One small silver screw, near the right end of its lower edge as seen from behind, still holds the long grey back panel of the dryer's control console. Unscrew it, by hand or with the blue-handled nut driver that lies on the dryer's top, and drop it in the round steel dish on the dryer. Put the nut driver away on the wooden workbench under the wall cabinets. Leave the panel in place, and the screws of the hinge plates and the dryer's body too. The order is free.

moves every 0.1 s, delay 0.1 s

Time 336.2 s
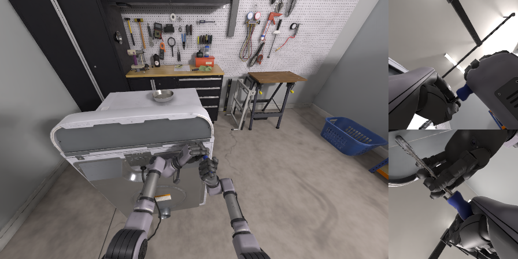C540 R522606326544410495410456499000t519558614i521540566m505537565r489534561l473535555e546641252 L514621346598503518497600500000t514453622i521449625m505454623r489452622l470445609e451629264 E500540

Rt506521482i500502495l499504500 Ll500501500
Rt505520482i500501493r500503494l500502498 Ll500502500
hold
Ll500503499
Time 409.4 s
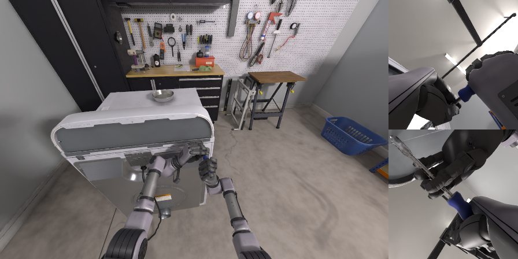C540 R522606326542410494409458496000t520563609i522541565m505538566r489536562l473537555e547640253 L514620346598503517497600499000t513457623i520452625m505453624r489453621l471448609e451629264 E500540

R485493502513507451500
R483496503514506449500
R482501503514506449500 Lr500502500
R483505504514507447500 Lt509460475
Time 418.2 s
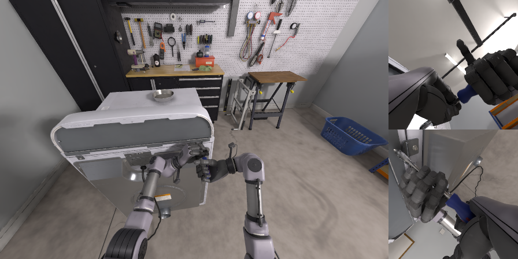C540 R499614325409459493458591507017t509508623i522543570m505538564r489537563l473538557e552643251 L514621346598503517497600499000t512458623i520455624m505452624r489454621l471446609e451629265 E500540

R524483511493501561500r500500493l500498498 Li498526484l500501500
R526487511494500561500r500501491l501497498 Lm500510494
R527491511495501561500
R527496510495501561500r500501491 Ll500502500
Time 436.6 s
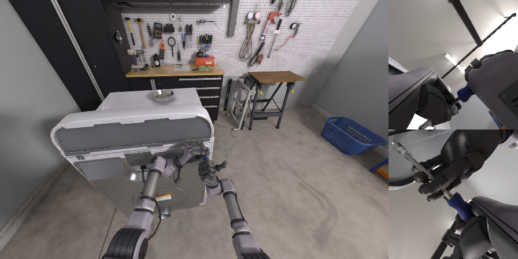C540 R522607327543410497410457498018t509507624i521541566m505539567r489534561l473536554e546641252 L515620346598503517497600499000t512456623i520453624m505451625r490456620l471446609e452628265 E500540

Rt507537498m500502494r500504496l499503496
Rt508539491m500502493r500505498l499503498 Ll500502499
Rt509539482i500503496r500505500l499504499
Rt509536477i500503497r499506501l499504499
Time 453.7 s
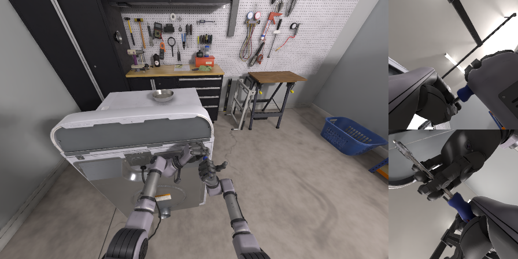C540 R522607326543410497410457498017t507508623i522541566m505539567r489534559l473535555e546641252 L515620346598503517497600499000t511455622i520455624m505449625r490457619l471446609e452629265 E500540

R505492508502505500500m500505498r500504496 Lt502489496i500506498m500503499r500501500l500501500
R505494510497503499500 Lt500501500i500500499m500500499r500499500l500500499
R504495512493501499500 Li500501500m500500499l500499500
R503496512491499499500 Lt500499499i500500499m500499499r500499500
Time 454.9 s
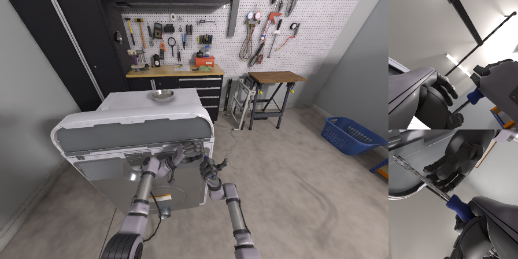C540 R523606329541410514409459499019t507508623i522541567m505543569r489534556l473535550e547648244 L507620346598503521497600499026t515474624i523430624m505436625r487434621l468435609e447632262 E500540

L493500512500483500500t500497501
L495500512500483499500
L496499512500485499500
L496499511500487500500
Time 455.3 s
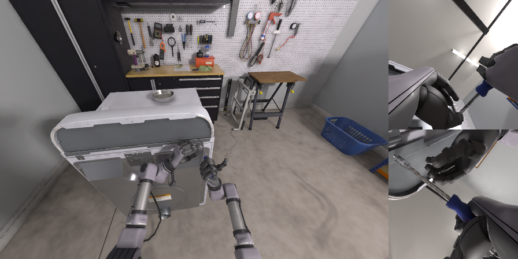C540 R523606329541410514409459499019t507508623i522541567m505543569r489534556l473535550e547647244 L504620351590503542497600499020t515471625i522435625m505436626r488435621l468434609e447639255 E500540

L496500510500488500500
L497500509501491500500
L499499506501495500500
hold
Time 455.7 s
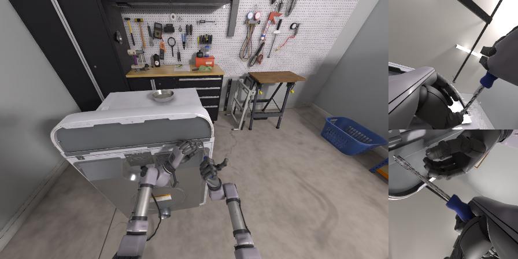C540 R523606329541410514409459499019t507508623i522541567m505543569r489534556l473535550e547647244 L502621354583503555497600498020t515471625i522436625m505436626r488435621l468434609e448643251 E500540

hold
hold
L500498504500500500500t501492500i500502500m500507500r501507500l502507500
Lt501491500m500509500r501517493l503515496
Lr501517492l503515496
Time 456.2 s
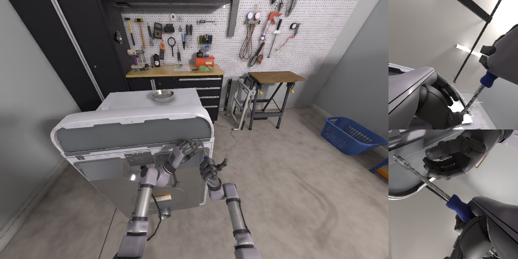C540 R523606329541410514409459499019t507508623i522541567m505543569r489534556l473535550e547648244 L502621354583503556497600498017t515469625i522436625m505437626r488437622l468436609e448643250 E500540

L500499503r501516491l503514494
Lr501514490l503513493
Lr501513489l503513492
Lr501512488l502512491
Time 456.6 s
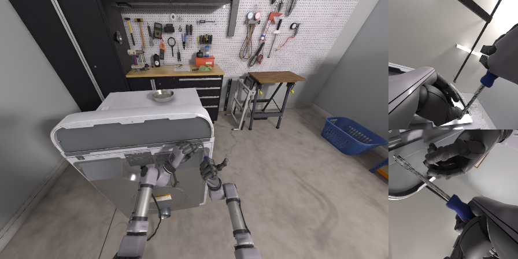C540 R523606329541410514409459499019t507508623i522541567m505543569r489534556l473535550e547648244 L502621354583503556497600498006t516462625i522438625m505445626r490460610l472456602e448643250 E500540

Lr501511487l502511490
Lr501510487l502510490
Lr500506489l501506491
Lr500503491l501503493
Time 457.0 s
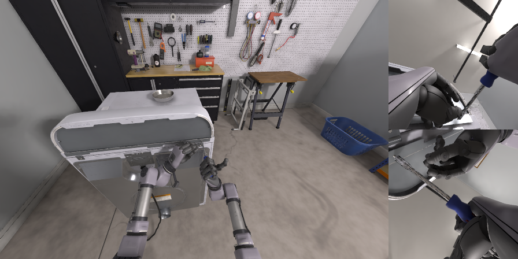C540 R523606329541410514409459499019t507508623i522541567m505543569r489534556l473535550e547648244 L502621354583503556497600498006t516462625i522438625m505445626r491475593l475472589e448643250 E500540

Lr500500494l500501495
L500498504500499500500r500500494l500501495
L501498506500497500500r500499495l500501495
L503499509500494500500r500499495l500500495
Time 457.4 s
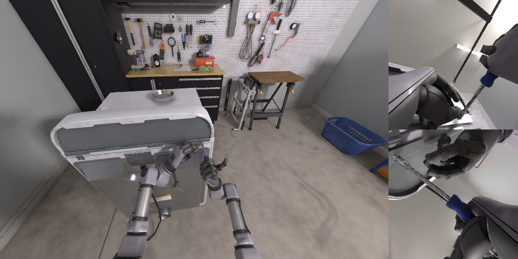C540 R523606329541410514409459499019t507508623i522541567m505543569r489534556l473535550e547648244 L502621354583503556497600498006t516462625i522438625m505445626r491477583l476475581e448643250 E500540

L506499512500491500500r500498495l500500495
L507499513500489500500r500498495l500499495
L508499512501490500500r500498495l500499495
L509499510501494500500r500498495l500499496
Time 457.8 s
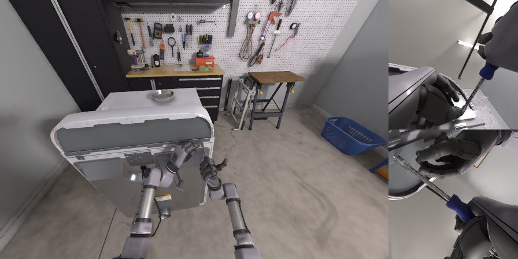C540 R523606329541410514409459499019t507508623i522541567m505543569r489534556l473535550e547648244 L503621358575504566497600497006t516462625i522438625m505445626r490475576l476475574e452644249 E500540

L509499508500497500500r500498495l500499496
L506498506r500497495l500499496
L504499505r500497496l500498496
L503498504r500497496l500498496
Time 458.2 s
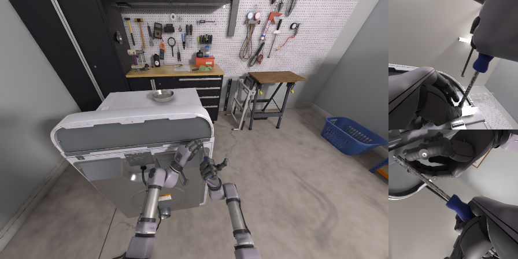C540 R523606329541410514409459499020t507508623i522541567m505543569r489534556l473535550e547648244 L507621360571504570498600497006t516462625i522438625m505445626r490472569l475473568e455643250 E500540

L502498504r500497496l500498496
Lr500497496l499498496
Lr500497496l499498496
Lr500496496l499498496
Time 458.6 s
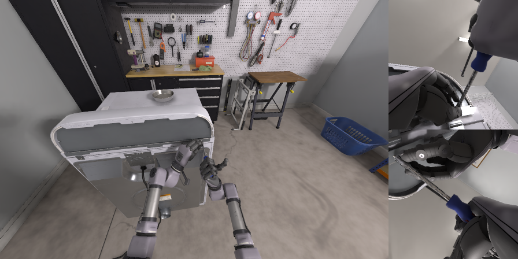C540 R523606329541410514409459499019t507508623i522541567m505543569r489534556l473535550e547648244 L507621360571504570498600497006t516462625i522438625m505445626r489468564l475471563e455643250 E500540

R502499507502504500500 Lr500496497l499497496
R502498505507506501500 L502498503r500497498l499497497
R502498503513509502500 L503498504l499497497
R503496502517511502500 Ll499497497
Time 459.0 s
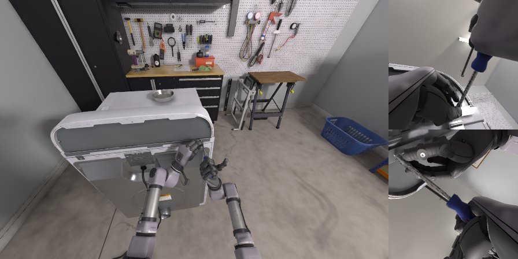C540 R523606329541409511409459499019t507508623i522541567m505543569r489534556l473535551e547647245 L508621360571504570497600497006t516462625i522438625m505445626r489463559l474467557e456642250 E500540

R505494502517511502500
R506492503514510502500 Lm500500499
hold
hold
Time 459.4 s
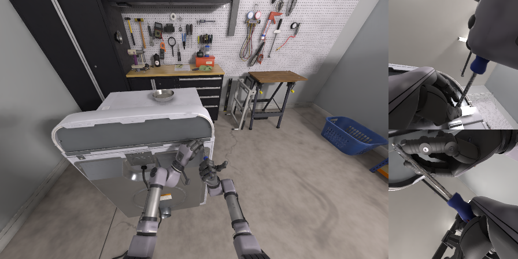C540 R522607327542409498409458498019t507508623i522541566m505543570r489534558l473535553e547642252 L508621360571504570497600497006t516462625i522438625m505444625r489463559l473464554e456642251 E500540

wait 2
Lm500500501
L503498505
L503497505
L503497505
Lt500500499m500501499
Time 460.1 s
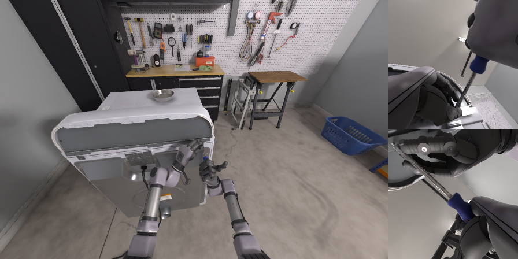C540 R522607327542409498409458497019t507508623i522541566m505543570r489534558l473535553e547642252 L508621361571504570497600497007t516463625i522438625m505444626r489463559l473464554e456642251 E500540

Lt501499499
Lm500502499
Rt501505500i500502496m500497492r500506501l500502503 Lt501498499m500502499
Rt504520501i500502495r499507503l500502505 Lt501497499
Rt506532499i500502494m500498493r499507503l499503504 Lm500503499
Rt508537493i500501492l499503501 Lt500496500
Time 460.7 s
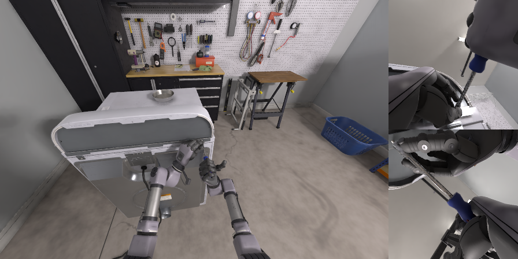C540 R522606326543410497410457497005t509520624i522541567m505539568r489536562l473536557e547641252 L508621361571504570497600497006t517463624i522438625m505444625r489463559l473464554e456642251 E500540

Rt509539485r500505499l499503497
Rt509536481i500500491r500504496l500501494
Rt507528481r500502494l500501493
Rt506522482r500502492l500501493
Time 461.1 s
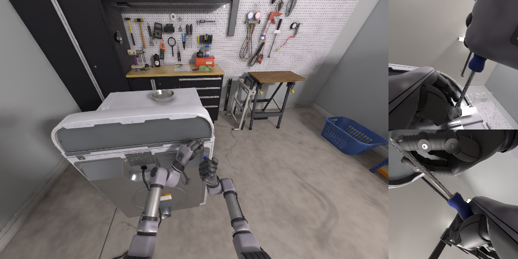C540 R522606326543410496410457497000t518559613i522541566m505538566r489536562l473537557e547641253 L508621361571504570497600497006t516462625i522438625m505444626r489463559l473464554e456642251 E500540

Rt506521481r500502492l500501493
Rt506521481r500502492l500501493
Rt506520482r500503494
hold
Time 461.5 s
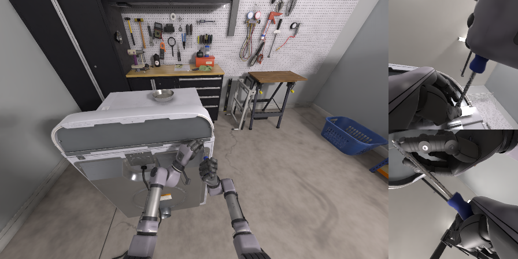C540 R522606326542409497409458498000t519563609i522541566m505537566r489534558l473536553e547641252 L508621361571504570497600497006t516462625i522438625m505444626r489463559l473464554e456642251 E500540

hold
R496490505511508481500
R487488504515507462500
R484491504516506453500
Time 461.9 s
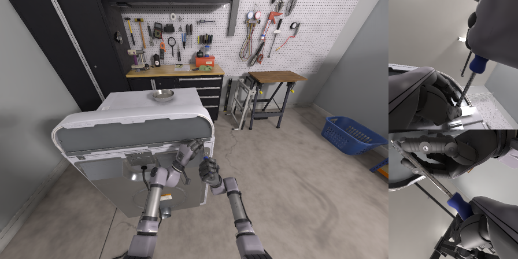C540 R519606326525403494403476497000t519563608i521541565m505537566r489534558l473536552e549642251 L508621361571504570497600497006t516462625i522438625m505444625r489463559l473464554e456642251 E500540

R482494504516505452500 Lt500500499m500500501
R481498504517504450500 Lm500499501
R482502505517503450500t506520482i500502498r500506504l500501506 Lt500500498
R483507506517503448500t506521481i500503497l500500507 Lt500499499m500497502
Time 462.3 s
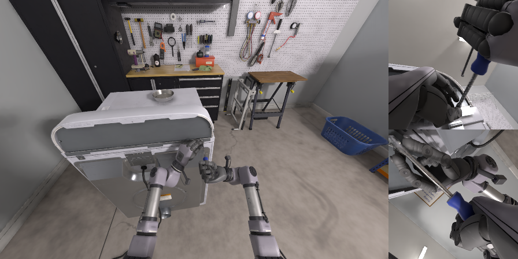C540 R508607324460410482409542495000t519562608i521540565m505537565r489533555l473536550e558643251 L508621361571504570497600497006t516463624i522438625m505445625r489463559l473464554e456642251 E500540

R485510506517502447500i500503496r499507504l500500507 Lt500498500m500496503
R488513507517502447500t506520481i500503495r499507504l500502506 Lm500494504
R491514508517501450500i500502494l499504503 Lt500499501m500491504
R495506508514500467500r499508503l499505500 Lm500488505
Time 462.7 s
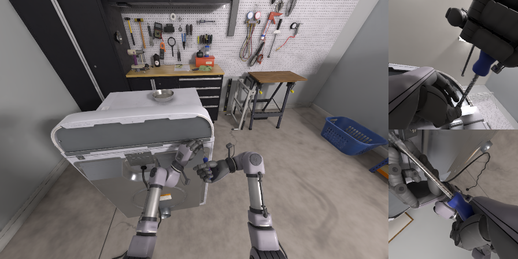C540 R500616323412460474458591502000t520563607i521539566m505537566r489534561l474535559e555639256 L508621361571504570497600497004t516462624i522438625m505447624r489463559l473464554e456642250 E500540

R497498508 Lm500485506
Rt506521481i500504497r500502494l500501493 Lm500483506
Rr500501491l500501492 Lt500501500m500481506
R498494508510498497500r500501491l500501492 Lm500481506
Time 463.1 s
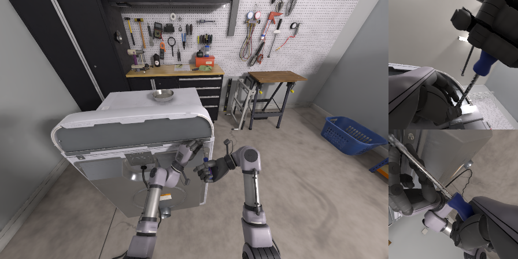C540 R500619323406478474476597504000t520563606i521540566m505537565r489534562l474535556e550636258 L507622361571504570497600497005t516462625i522438625m505446625r489463559l473464554e456642250 E500540

R499493509508504498500i500502494r500502492l499502494
R499492510507510500500i500501493r500503494l499503497 Li500501500
R501492511507513502500i500501492r500504498l499504500 Lm500483506
R504493511507514502500 Lm500498501
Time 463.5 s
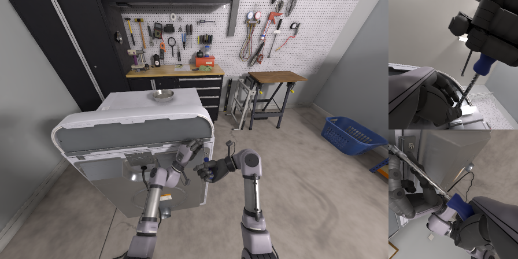C540 R499618324404477486476597507000t520564606i522541566m505537566r489532557l474533551e549639255 L508621361571504570498600497013t516463625i522438625m505431630r489463559l473464554e456643250 E500540

R505493511508516502500 Lt500498499m500512496
R506493511507515502500i500501497r499506502l499504503 Lt501496499m500514496
R506494509506511501500i500502494r499507504l499506503 Lt501494499m500509497
Ri500501492r499507503 Lt501494498m500504498
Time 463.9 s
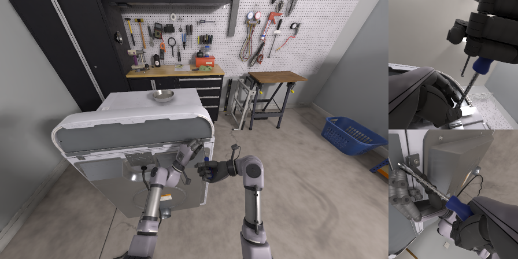C540 R500616328404474504475596515000t520564606i521541566m505538566r489534560l474534555e547644249 L508621361571504570497600497008t516463625i522438625m505441627r489463559l473464554e456642251 E500540

Ri500501492r499507502l499506502 Lt501493498m500502499
Rl499505500
Rr500504498l499504498
Rt500502501m500503497r500502494l499502495 Lt501495498m500502499
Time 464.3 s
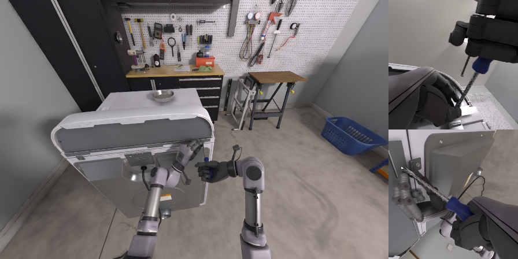C540 R501616328404473506474595516000t520564606i521541566m505538566r489538565l473536558e547644248 L508621361571504570497600497006t515462624i522438625m505444626r489463559l473464554e456642250 E500540

Rt493472514m500504496r500501491l500501493 Lm500503499
Rt492469514m500504497l500501493
R502498505t492466511i500501491l499502493 Lt502494498m500504498
Rt493468505l499502495 Lt502493498
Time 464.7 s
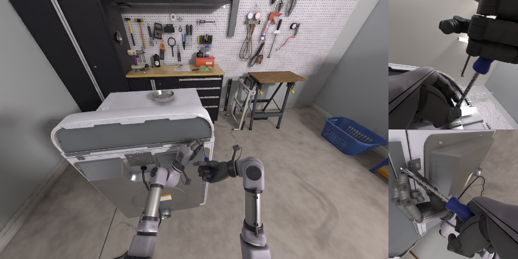C540 R501616328404474506475595516000t513538620i521540566m505538565r489536562l474534554e547644248 L508621361571504570497600497006t515462624i522438625m505444626r489463559l473464554e456642250 E500540

Rt495475502l499503497 Lt502492498
Ri500501493l499504500
Ri500502494m500505498l499505502 Lt502491499
Rl499506502
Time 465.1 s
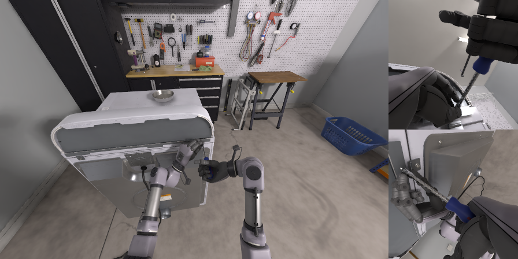C540 R501616328404474506475595516014t507510623i521539565m505538566r489535562l474534555e547644248 L508621361571504570497600497006t516462624i522438625m505444625r489463559l473464554e456642250 E500540

hold
hold
R502492504499496518500
R504485503495491537500
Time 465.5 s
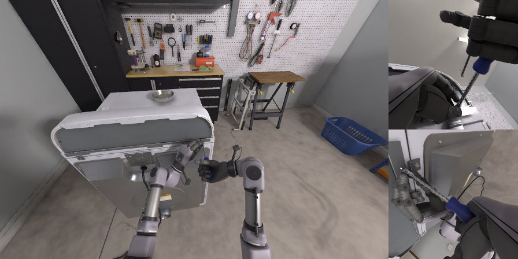C540 R500616328404471505472595515015t507509623i521539566m505539566r489535562l473536557e547644248 L508621361571504570497600497005t516461625i522438625m505444626r489463559l473464554e456642250 E500540

R510481503496491547500
R513482503499493549500i500504498m500502496l500499495
R517484504499496551500i501505499m500503494l500500493 Lt501501498m500501500
R520486506498498552500i501505500m500502493 Lt501502497
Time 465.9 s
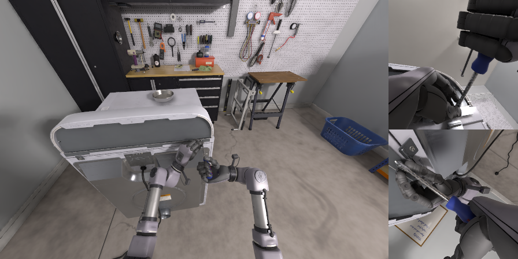C540 R506608327440420502420560503016t507509623i521540566m505540566r489536562l473536558e558648244 L508621361571504570497600497005t515462625i522438625m505444625r489463559l473464554e456642250 E500540

R522490507497499551500i500504498m500502492l500501492 Lt501502496
R521494507496500551500i500502494m500501491l499502494 Lt501499497
R521498507496500552500i500500491m500502492 Lt501496499
R520500506499501550500 Lt501495501
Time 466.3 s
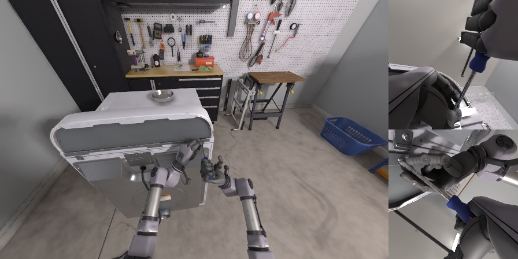C540 R517605329504401511400496500017t507509623i522543568m505538564r489536562l473535553e555649242 L509621361571503570498600498008t516465622i522438625m505444625r489463559l473464554e456642250 E500540

R514497503513505535500
R509496499524511517500i500500495m500503500l500502505
R507493501521511508500i500501493m500505500
Ri500500491m500506499l499505503
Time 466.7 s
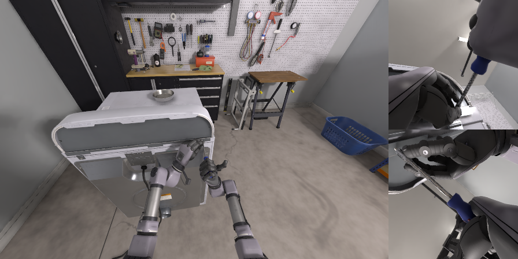C540 R522607327539408499408461498017t507509623i522542567m505539567r489536565l474534556e548644250 L508621361571504570497600497006t516462623i522438625m505444626r489463559l473464554e456642251 E500540

R505492505m500503496l499505501 Lm500501499
R505492505508509503500m500501492l499504498
Ri500500491m500500490l499502496
Lm500502499
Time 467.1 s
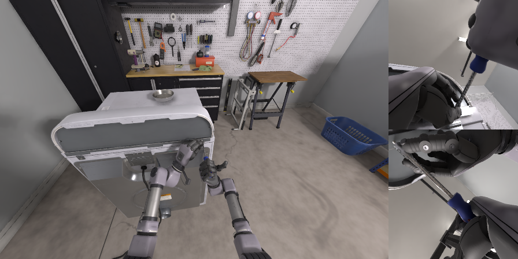C540 R522607327541409497409459497017t507509623i521540566m505541569r489535561l473536559e547641252 L508621361571504570497600497006t516462623i522438625m505444625r489463559l473464554e456642251 E500540

Ri500503497m500500494r500503497l500500495 Lm500503499
Rt503515501i501506501m500501492l500501493
Rt506531500i501507503m500500490r500504496l500501492
Rt507537495i501507502
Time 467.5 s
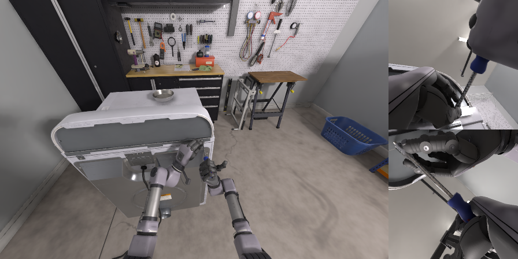C540 R522607327541409497409459497008t508517624i521539565m505539568r489535561l473535556e547641252 L508621361571504570497600497006t516462624i522438625m505444625r489463559l473464554e456642251 E500540

R505491506t509539487m500500490r500503496l500502493
Rt509537480i500503496m500502493
Rt508531480i500500492m500504497l499502495
Rt506522482m500506500l499503496
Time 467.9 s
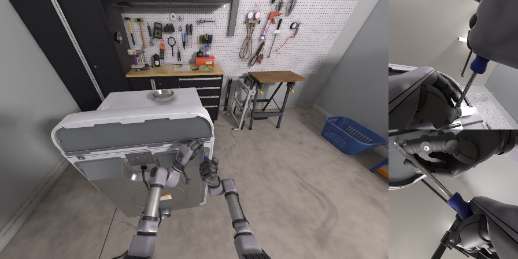C540 R522607327541409497409459498000t519562612i522543569m505536562r489534561l473535554e547642252 L508621361571504570497600497006t516462624i522438625m505444625r489463559l473464554e456642251 E500540

Rt505519483i500500492m500507503r500503496l499503497
Rt505519482m500508503l499504498
Rm500508504l499504498
hold
